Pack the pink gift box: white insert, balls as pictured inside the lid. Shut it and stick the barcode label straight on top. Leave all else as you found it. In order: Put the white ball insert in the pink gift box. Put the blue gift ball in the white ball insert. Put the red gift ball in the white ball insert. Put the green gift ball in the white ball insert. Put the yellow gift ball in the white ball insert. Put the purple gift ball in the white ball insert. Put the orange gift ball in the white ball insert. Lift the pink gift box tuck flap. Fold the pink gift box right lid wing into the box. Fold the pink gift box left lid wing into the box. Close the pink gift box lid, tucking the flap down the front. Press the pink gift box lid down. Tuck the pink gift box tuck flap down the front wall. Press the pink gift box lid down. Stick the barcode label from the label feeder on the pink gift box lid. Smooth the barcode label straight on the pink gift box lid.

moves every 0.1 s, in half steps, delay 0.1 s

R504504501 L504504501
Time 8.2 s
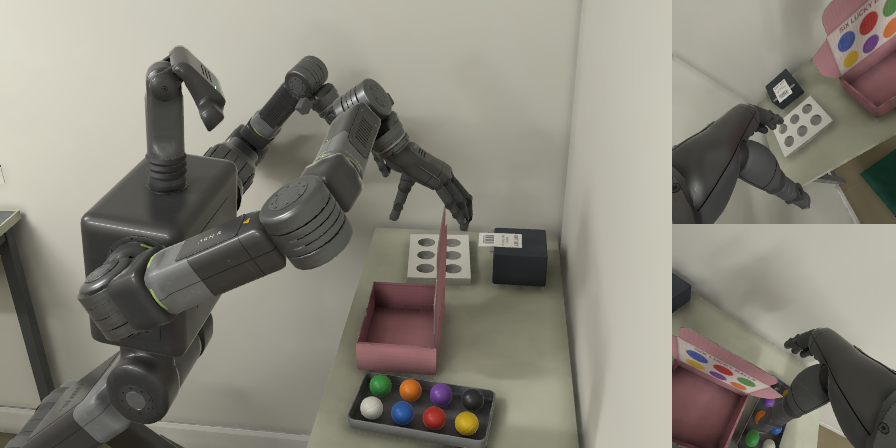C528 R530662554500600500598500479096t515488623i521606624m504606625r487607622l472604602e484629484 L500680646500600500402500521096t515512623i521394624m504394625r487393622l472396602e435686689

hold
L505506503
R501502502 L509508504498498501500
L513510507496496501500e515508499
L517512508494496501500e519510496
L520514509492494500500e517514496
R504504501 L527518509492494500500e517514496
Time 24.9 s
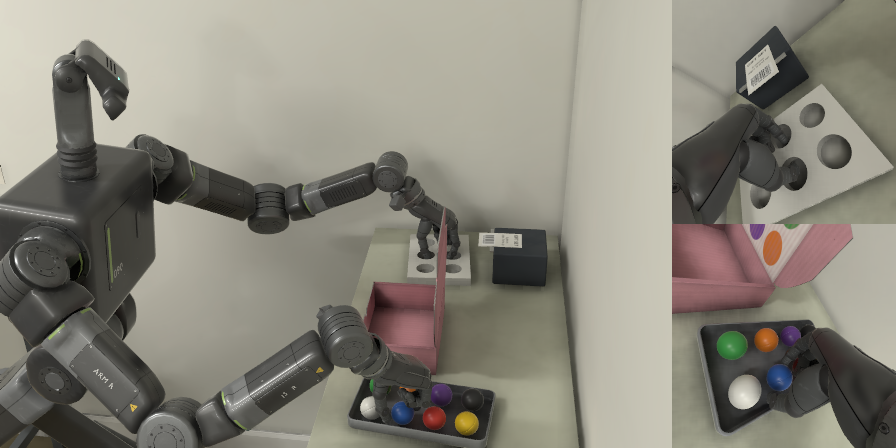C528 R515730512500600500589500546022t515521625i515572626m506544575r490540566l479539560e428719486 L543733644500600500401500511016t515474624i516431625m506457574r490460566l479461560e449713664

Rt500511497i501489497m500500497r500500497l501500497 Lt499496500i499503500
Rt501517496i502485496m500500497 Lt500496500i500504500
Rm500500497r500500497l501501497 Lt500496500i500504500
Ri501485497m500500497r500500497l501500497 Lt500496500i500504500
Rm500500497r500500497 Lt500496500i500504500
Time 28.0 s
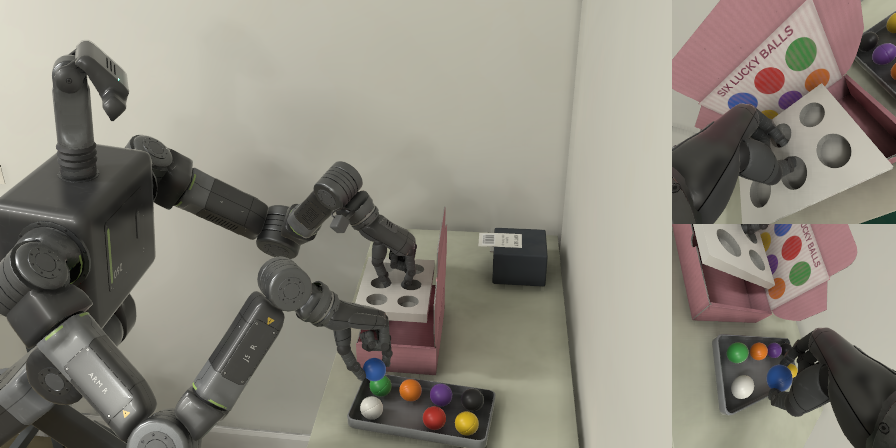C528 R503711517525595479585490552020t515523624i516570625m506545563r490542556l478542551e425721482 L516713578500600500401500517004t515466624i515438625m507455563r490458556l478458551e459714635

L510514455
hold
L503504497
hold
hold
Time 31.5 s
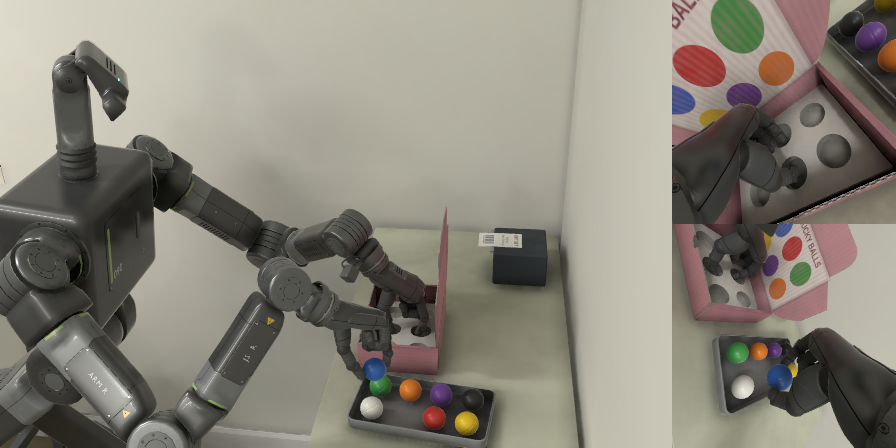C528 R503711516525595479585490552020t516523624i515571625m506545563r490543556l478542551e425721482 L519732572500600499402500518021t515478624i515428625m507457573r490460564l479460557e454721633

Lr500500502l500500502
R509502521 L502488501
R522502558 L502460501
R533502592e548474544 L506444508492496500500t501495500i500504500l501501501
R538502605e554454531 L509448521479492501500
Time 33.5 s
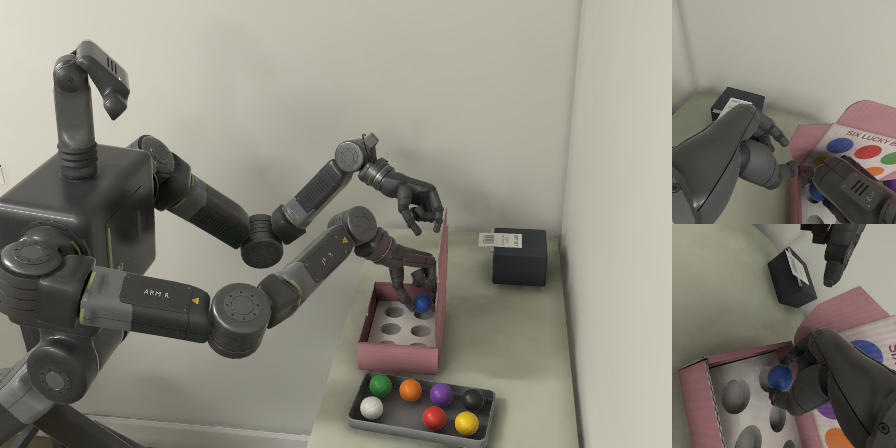C528 R529726585524595478585490552020t515523624i515571625m506545563r490543556l478542551e451692520 L536696611519556419403501478012t515472624i515434626m507457574r490460566l479461559e446725648

L528488497
L509498498
L502502499500498500500
hold
hold
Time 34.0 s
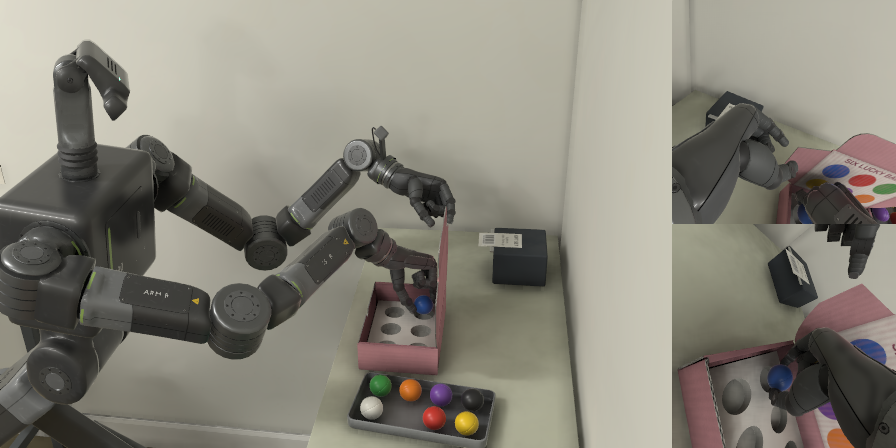C528 R529726585524595479585490552020t515523624i515571625m506545563r490543556l478542551e451692520 L540694611522550416403500474012t515472624i515434626m507457574r490460566l479461559e447725646

hold
Rt501508499
hold
L501504496
hold
hold
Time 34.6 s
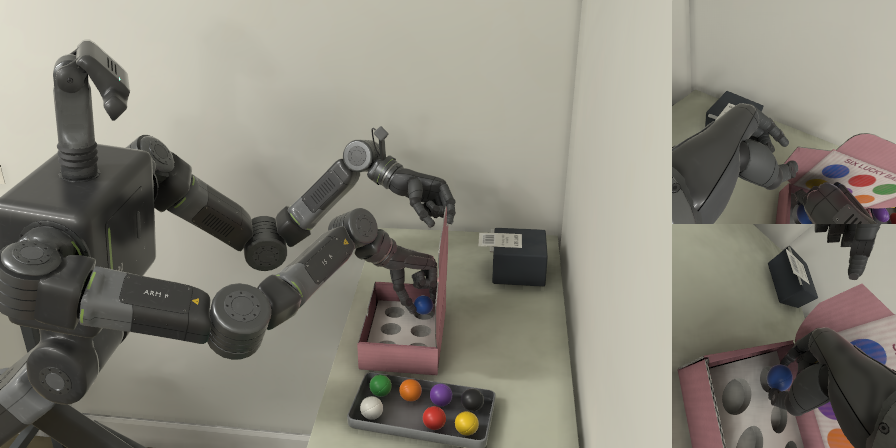C528 R529726585524595479585490552020t515523624i515571625m506545563r490543556l478542551e451692520 L540694610522550416403500474012t515472624i515434626m507457574r490460566l479461559e447725646

hold
R502514499
R505524497t501506499i501494499e503492497
R503524497t500502500i500498500
R503510497t500499500i500501500
Ri500501500
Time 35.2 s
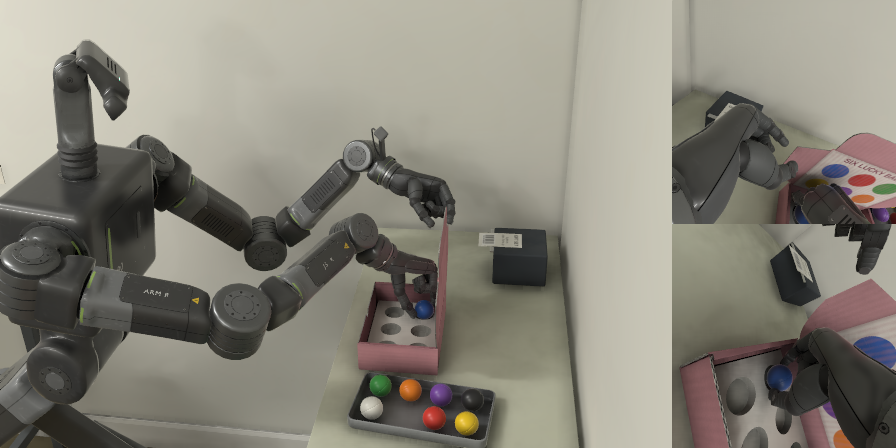C528 R529728585525595479585490552021t515523625i515572626m506545563r490543556l478542551e451692519 L540694610522550416403500474012t515472624i515434626m507457574r490460566l479461559e447725646

R502506499t500497500i500501500
Rt500496500i500502500
Rt501493500i500504500m500500502r500499501l500499501
Rt501493500m500499506r500499502l501497503
Ri500502500m500498507r500498506l500499504
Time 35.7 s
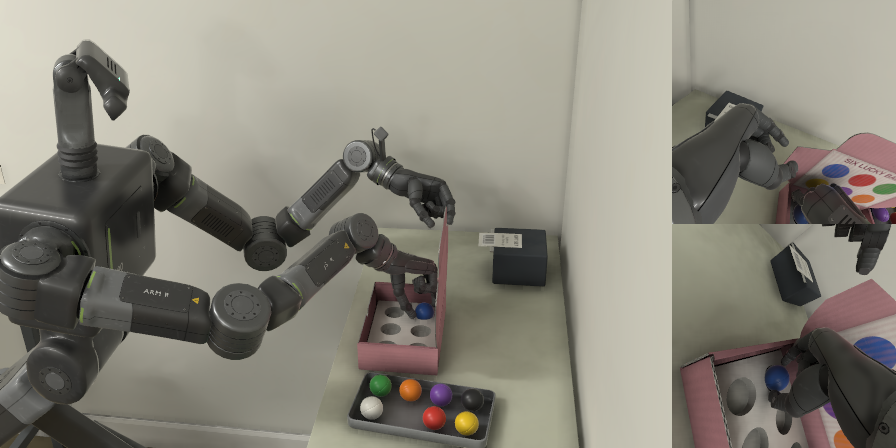C528 R529728585524595479585490552027t514519624i515577626m506544565r490542557l478541552e451692519 L540694610522550416403500474012t515472624i515434626m507457574r490460566l479461559e447725646

Rt502495500m500499507r500499504l501498504
R501500498m500500506l501499505
R490466491501500502500r500498503l500500503e513458475
R477432477503500503500r500498503l500501503e520430449
R469424446503500505500t500501501m500500501r500499503l500500502
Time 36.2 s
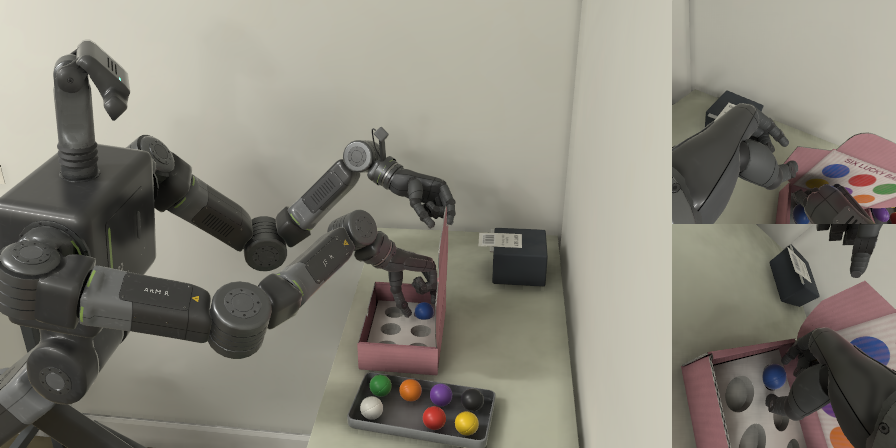C528 R527722584524595479585490552031t516514624i515577626m506544573r490539563l478540558e453686515 L540694610522550416403500474012t515472624i515434626m507457574r490460566l479461559e447725646

R463446415504500507500t499502500r500500502
R464460395506500508500t499503500
R466462389507498506500r500501501l501500501
R468466388504498507500r500501501
R472468389504500507500
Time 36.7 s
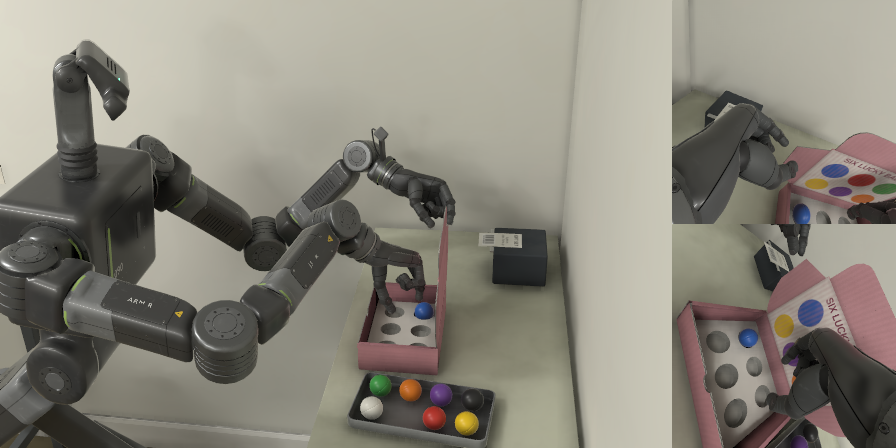C528 R518710561519597484585492552029t515517624i515577626m506543574r490540565l479539560e449684490 L540694610522550416403500474012t515472624i515434626m507457574r490460566l479461559e447725646

R477468386506500508500e463478405
R481472385506500508500e458476408
R492478382508500510500
R503490381508500510500
R523508384509498513500
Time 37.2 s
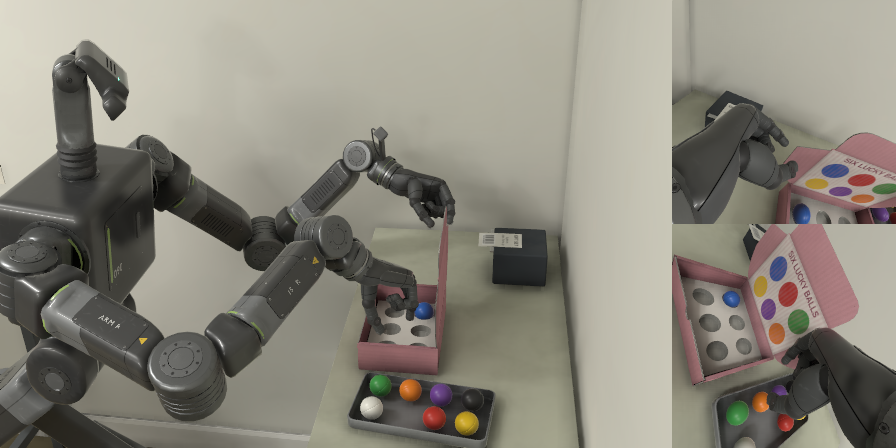C528 R514703533513599489585495552029t515517624i515577626m506543574r490540566l479539560e438682469 L540694610522550416403500474012t515472624i515434626m507457574r490460566l479461559e447725646

R539528392509498513500
R552548408509500513500
R556560424510500511500
R554568436510500511500
R546566450510500509500
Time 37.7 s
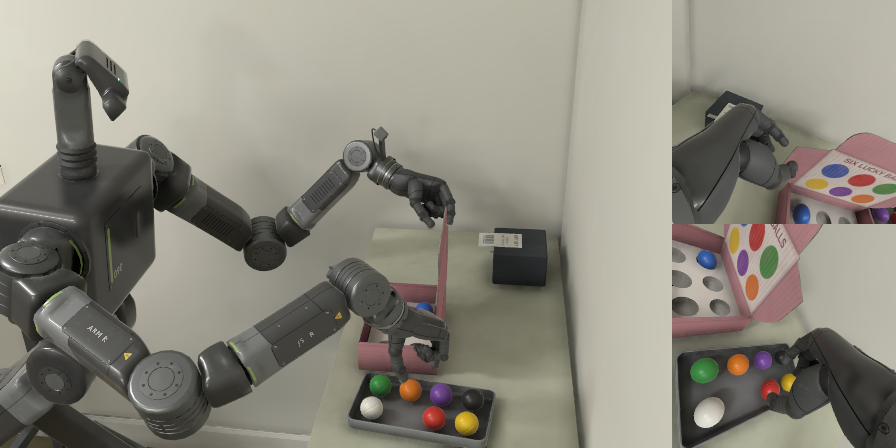C528 R524714511502600498585499552029t515517624i515577626m506543574r490540566l479539560e436685467 L540694610522550416403500474012t515472624i515434626m507457574r490460566l479461559e447725646

R529546470507500506500
R511520489
hold
R501504498
hold
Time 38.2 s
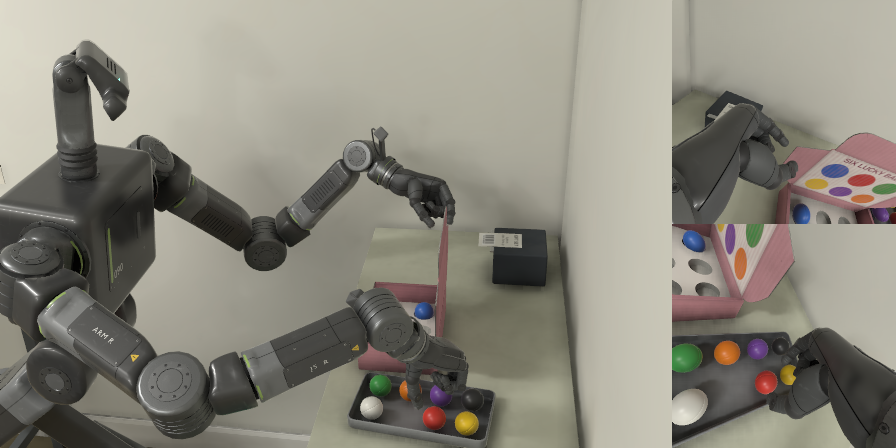C528 R527719508500600500585500552029t515517624i515577626m506543574r490540566l479539560e437687469 L539694610522550416403500474012t515472624i515434626m507457574r490460566l479461559e447725646

R504516499
R504536499498500499500
R504552499
R504556499
R502546499
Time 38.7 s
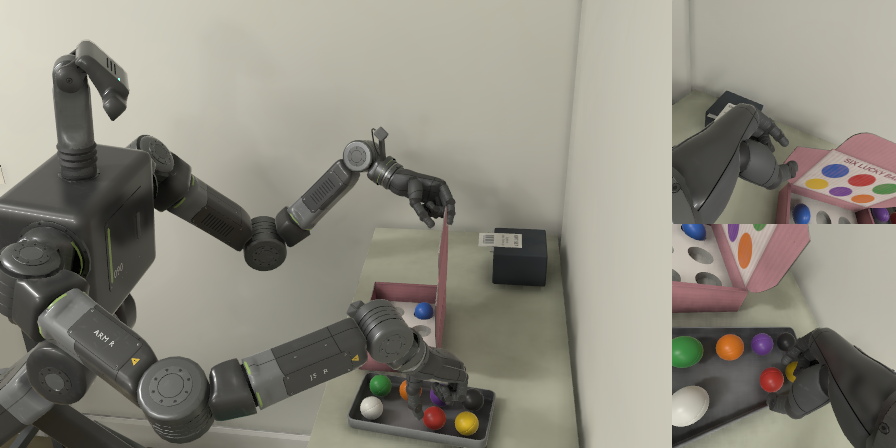C528 R528727507500600500585500552029t515517624i515577626m506543574r490540566l479539560e436690470 L540694610522550416403500474012t515472624i515434626m507457574r490460566l479461559e447725646

R502526499
hold
hold
Rt500505500i500494500
Rt500511500i500488500
Rt500511500i500488500
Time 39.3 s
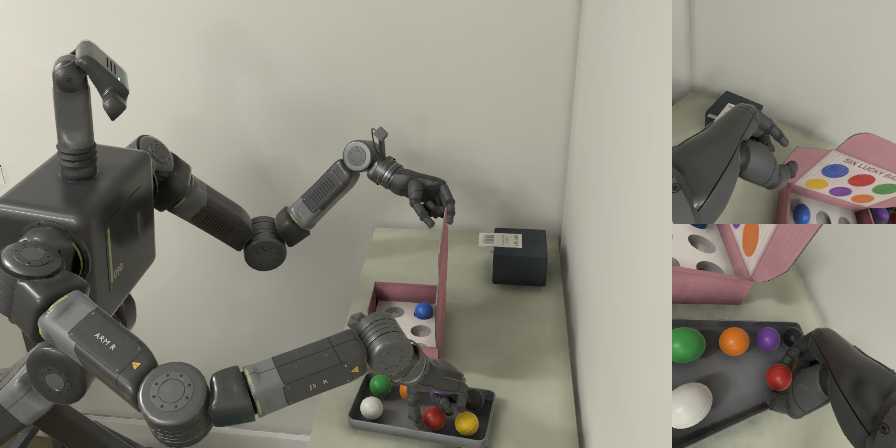C528 R527730507500600499585500552025t515519624i515574626m506543574r490540566l479539560e436692470 L540694610522550416403500474012t515472624i515434626m507457574r490460566l479461559e447725646

Rt500503500i500496499l500500499
Rt500506498i501492497m500500497r500500497l500500497
Rt501508498
R499486504498500499500t501511498i501490498m500500497r500500497e498480485
R491452512497500497500m500500497r500500497l501501498e496466478
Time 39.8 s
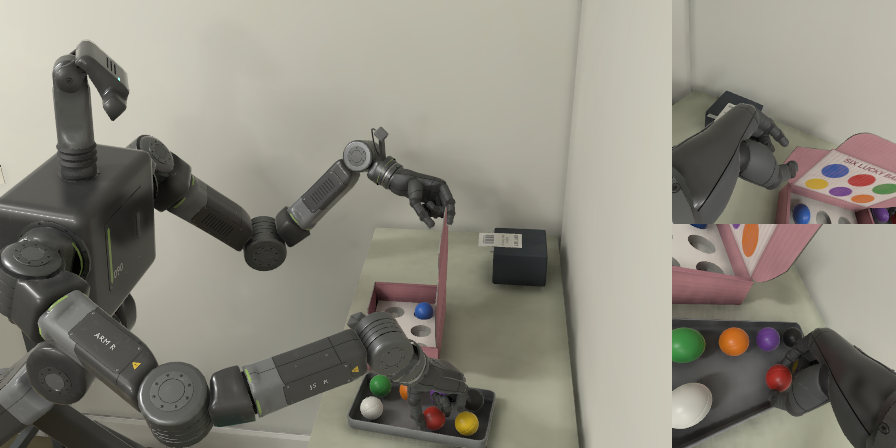C528 R527730507500600499585500552020t515522624i515570625m506543571r490540563l479539557e436691469 L540694610522550416403500474012t515472624i515434626m507457574r490460566l479461559e447725646

R475432533494500492500m500500497l501501498
R453442560490500489500m500500497r500500497l501501498
R442462586489500489500m500500497r500500497l500500498
R448468600489500489500
R465472607490500489500m500500497r500501497l500500498
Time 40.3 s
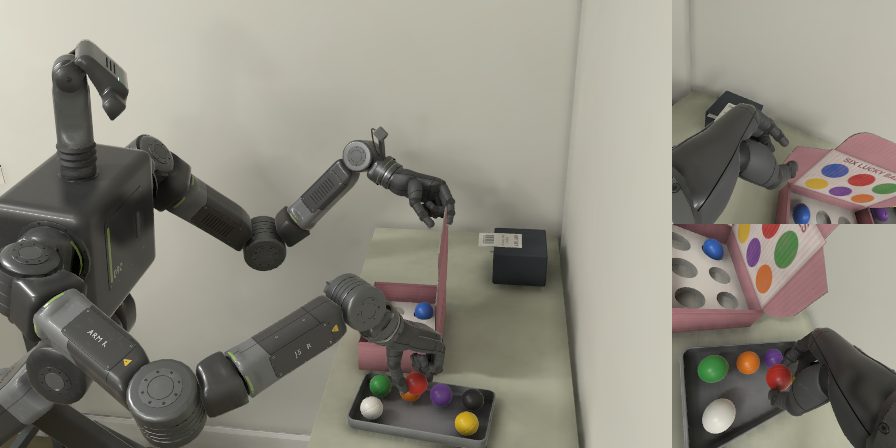C528 R518716521508599492585497552020t515522624i515571625m507544567r490540559l479540554e434687466 L539694610522550416403500474012t515472624i515434626m507457574r490460566l479461559e447725646

R482478613490500489500
R499484618492502490500m500501497l500501498
R516494618492502492500e555478581
R528506613492500492500r499501499
R534518611490500491500
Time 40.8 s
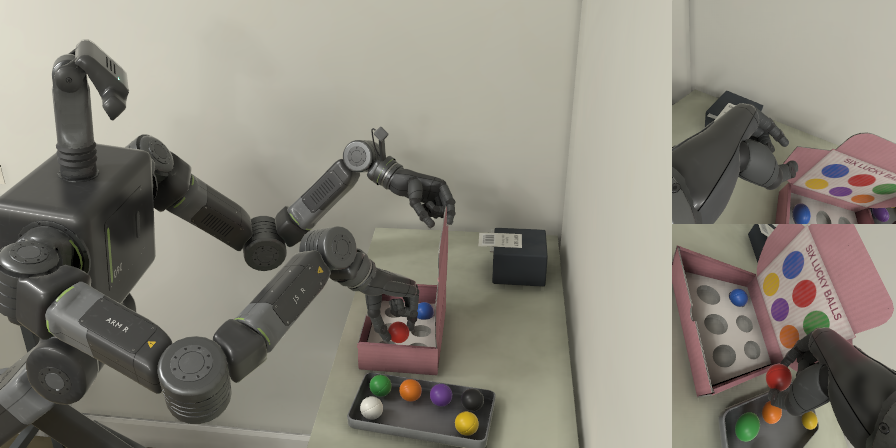C528 R516712549517597484585494552020t515522624i515571625m507545563r490541557l478541552e446685483 L540694610522550416403500474012t515472624i515434626m507457574r490460566l479461559e447725646

R535532602492500490500
R536544588494500490500t500510498r500502499
R533556561496500493500
R530564533497500495500
R523554508
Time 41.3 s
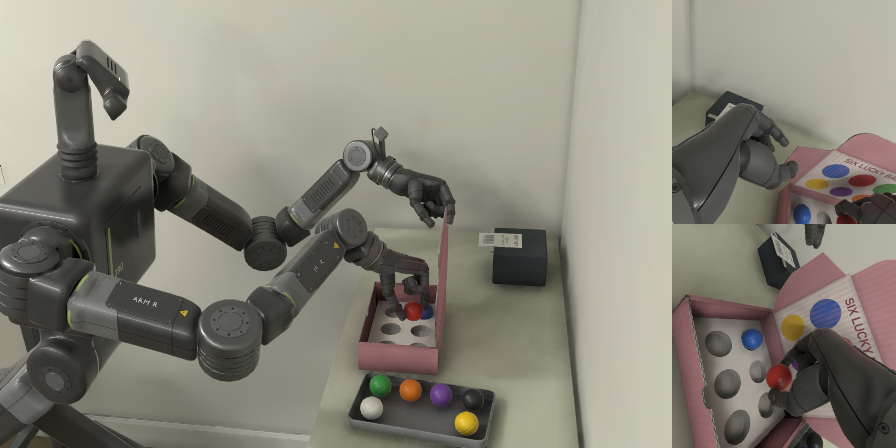C528 R525720570523595478585491552020t515522624i515571625m507545563r490543556l478541551e451688503 L540694610522550416403500474012t515472624i515434626m507457574r490460566l479461559e447725646

R513532497
hold
R502504499
hold
R502506499
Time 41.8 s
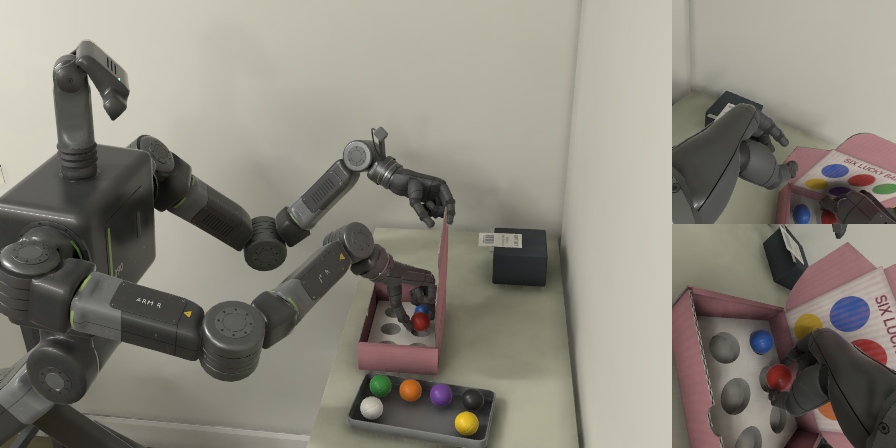C528 R527726571524595478585490552020t515522624i515571625m507545563r490543556l478541551e451690504 L540694610522550416403500474012t515472624i515434626m507457574r490460566l479461559e447725646

R502514499
R502524501t500507499i501492499e501496496
R500522500t500503500i500497500
Rt500499500i500501500
Rt501499500i500501500
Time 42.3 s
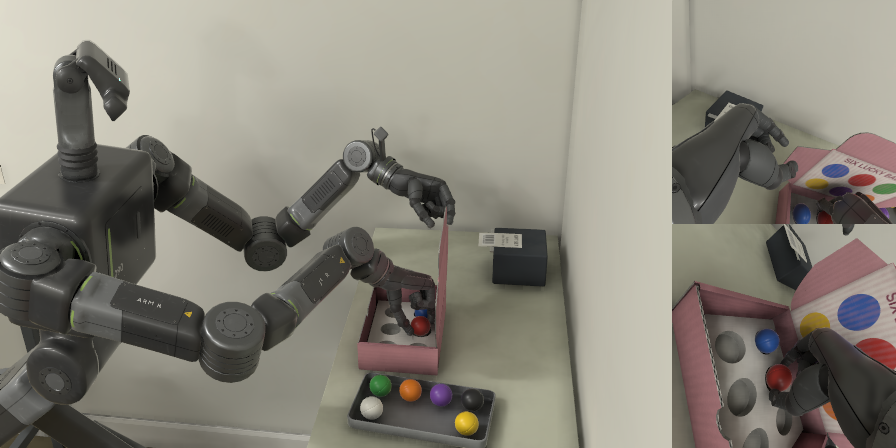C528 R527728571524594478585490552021t514522625i514572626m507545563r490543556l478541551e451691504 L540694610522550416403500474012t515472624i515434626m507457574r490460566l479461559e447725646

Rt501497500i500501500
Rt501496500i500502500
R503506497t501493500i500504499m500500502r500499501l500499501
Rm500499506r500499502l500499504
Rt502493501i501502500m500498507r500498506l500499503
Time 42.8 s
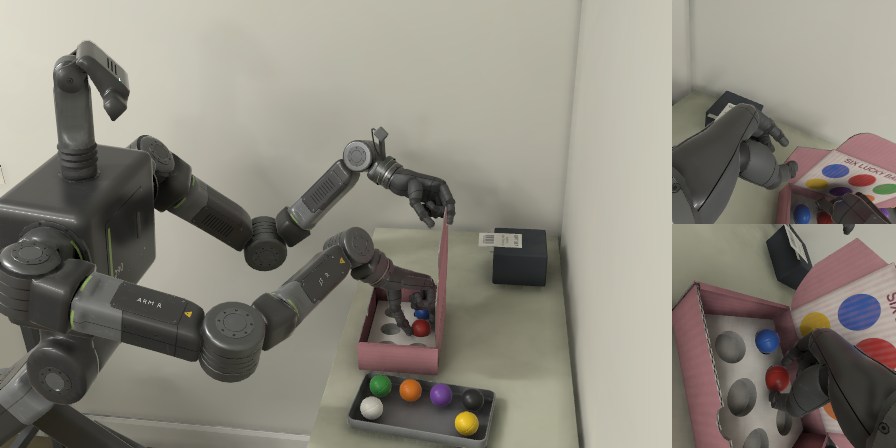C528 R527728571524595478585490552027t514519624i514576625m507544565r490542557l478541553e451691504 L540694610522550416403500474012t515472624i515434626m507457574r490460566l479461559e447725646

Rt502495500m500499507r500499504l501498504
R499500496t503495500m500500505r500499506l501498503
R489470489503500503500m500501504r500499505l501499503
R475436477507500506500
R463430446510500509500t500502500r500500502l500500502
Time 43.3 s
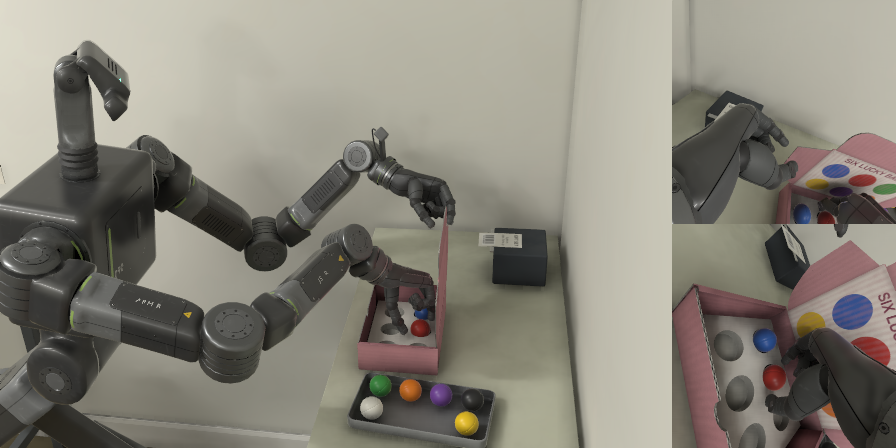C528 R524722570523595480585491552032t516513624i515577626m507544574r490540565l479539558e451689501 L540694610522550416403500474012t515472624i515434626m507457574r490460566l479461559e447725646

R456450416513500514500t499503500r500500501
R456474393514500516500l500500501e466486394
R458486387514498518500
R462500388514498518500
R464514389514498518500
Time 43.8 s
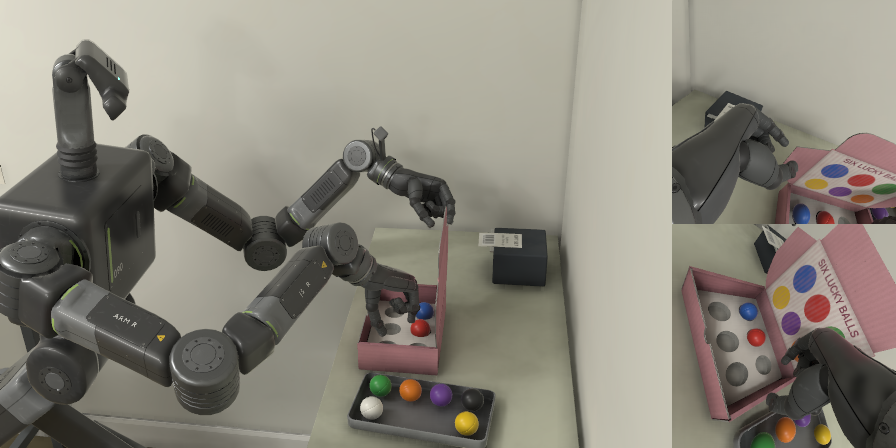C528 R513714546511599491585495552029t515516624i515577626m507544574r490540566l478538559e442688477 L540694610522550416403500474012t515472624i515434626m507457574r490460566l479461559e447725646

R467528398514500518500
R471536414514500516500
R481528447510498511500
R494514478505498505500
hold
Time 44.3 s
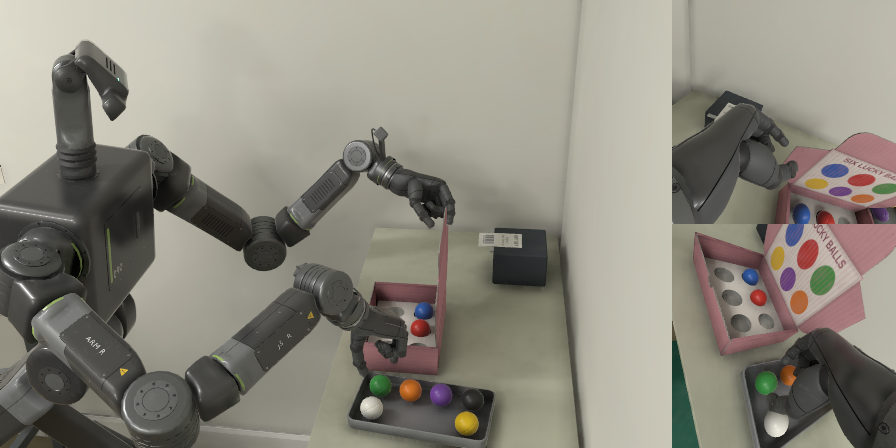C528 R506719530501600500585499553029t515516624i515577626m507544574r490540566l478538559e431691464 L540694610522550416403500474012t515472624i515434626m507457574r490460566l479461559e447725646

hold
hold
hold
R504524499
R506544500499502502500
R504558499
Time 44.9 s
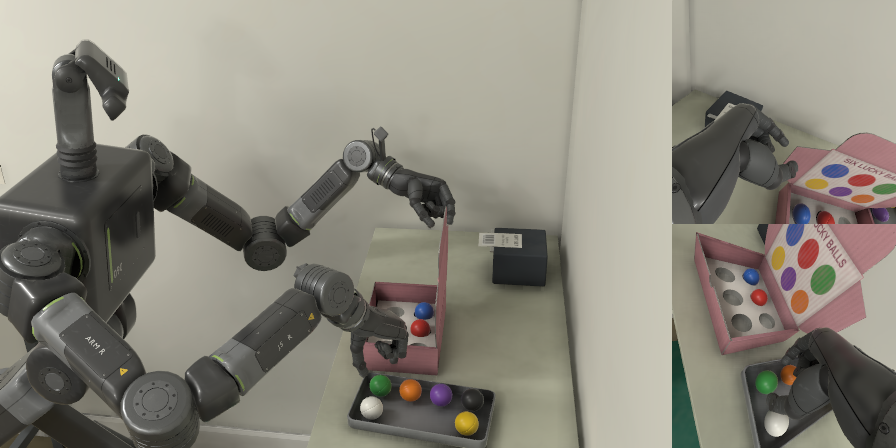C528 R506720530501600500585499553029t515516624i515577626m507544574r490540566l478538559e431692464 L540694610522550416403500474012t515472624i515434626m507457574r490460566l479461559e447725646

R504552499
R502534499
R502518499e498492493
R502504499
Rt500502500i500497500
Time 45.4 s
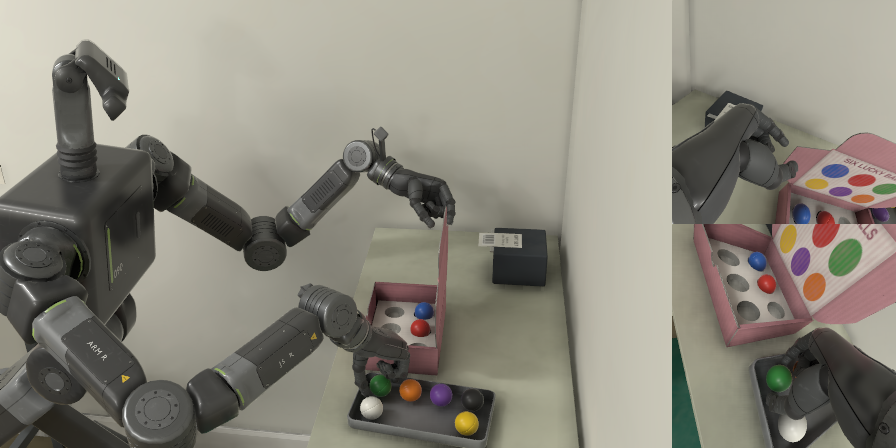C528 R507730530500600500585500552029t515516624i515577626m507544574r490540566l478538559e430695465 L540694610522550416403500474012t515472624i515434626m507457574r490460566l479461559e447725646

Rt500508500i500491500
Rt500511500i500488500
Rt500511500i500494500
Rt499500500i500497499
Rt500504499i501492498m500500498r500500499l501501499
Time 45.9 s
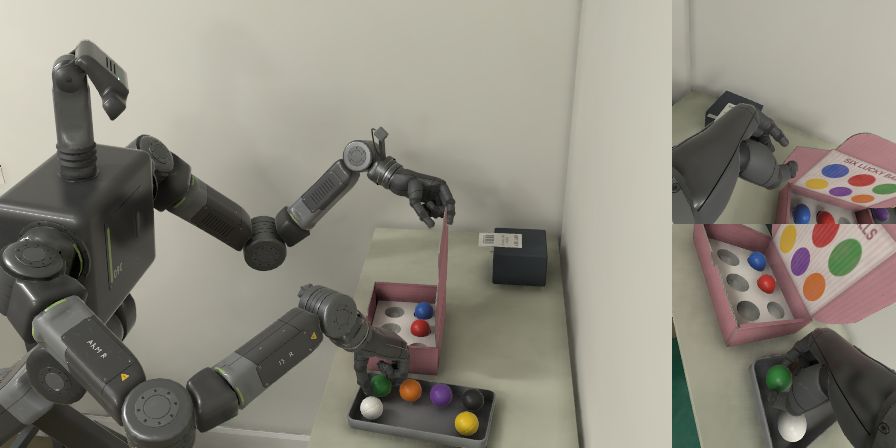C528 R507730530500600500585500552020t515522625i515571626m507544574r490540566l478539559e430695465 L540694610522550416403500474012t515472624i515434626m507457574r490460566l479461559e447725646

R502500499t500506498i501489497m500500497r500500497l501501497
R504472501499500498500t501509498i501491498m500500497
R506440508497500495500t501511498i501491498m500500497r500500497
R515424529492500490500m500500497r500500497l500500498
R525432552487500486500t501510498m500500497l500500498
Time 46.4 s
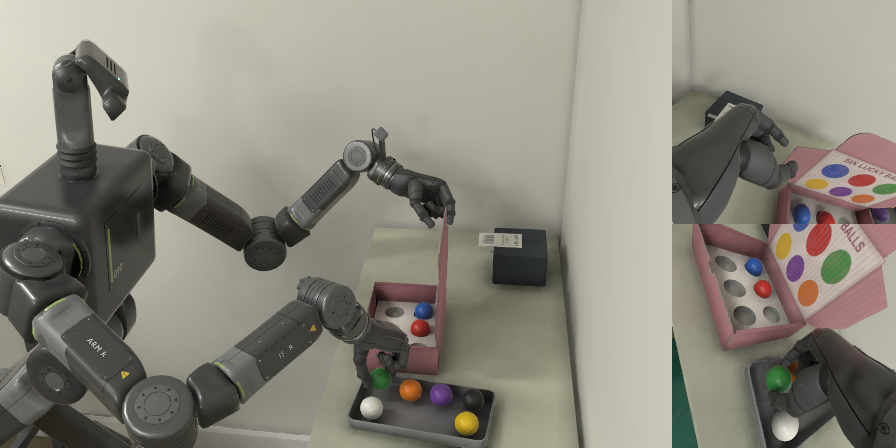C528 R507722531502600499586499552021t515520624i515569625m507544570r490540563l479539556e433691466 L540694610522550416403500474012t515472624i515434626m507457574r490460566l479461559e447725646

R536448574486502484500m500500497r500500497l500501498
R540464583484502483500
R543490588484502483500m500500497r500501497l500501498
R542516582484502483500
R541544565486502484500m500500497r500501498l500501498e529498562
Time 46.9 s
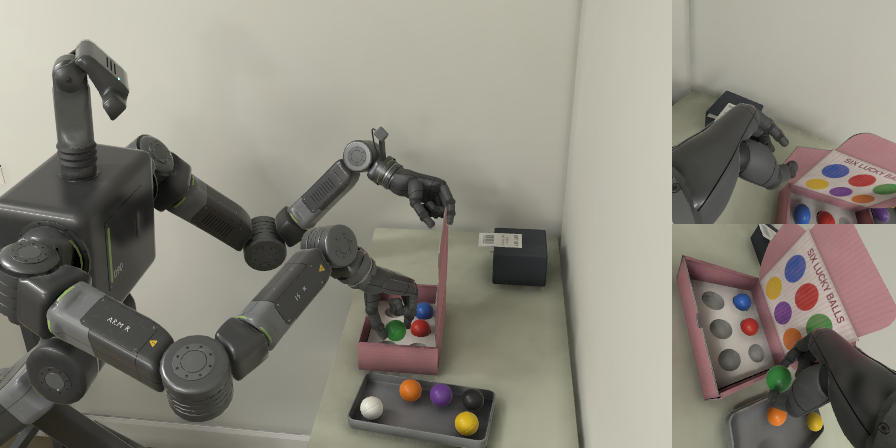C528 R516712549515598485586494551021t515521624i515569625m507544566r490541559l478541553e445686483 L540694610522550416403500474012t515472624i515434626m507457574r490460566l479461559e447725646

R536560543488500484500
R530566518492500490500m500501498r500501498l500501499
R524558504
R516536496501500498500
Rr499502499
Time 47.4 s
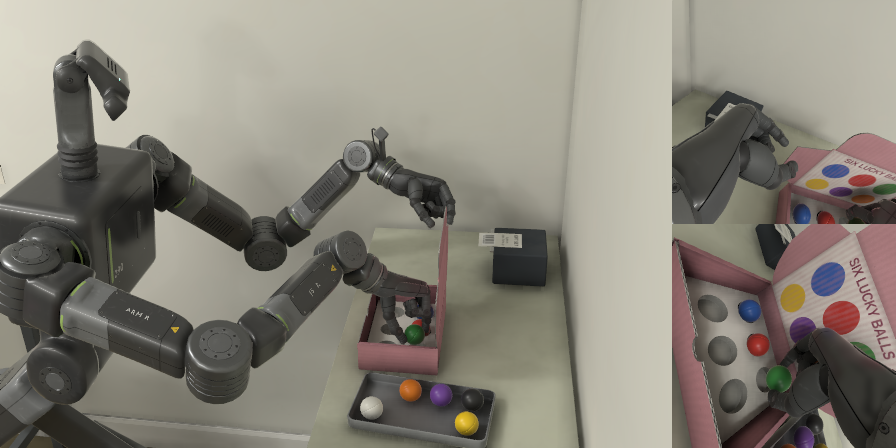C528 R524724557523595478585491551021t515521624i515569625m507545563r490542556l478542551e447690491 L540694610522550416403500474012t515472624i515434626m507457574r490460566l479461559e447725646

hold
R501504498
hold
hold
R502514499
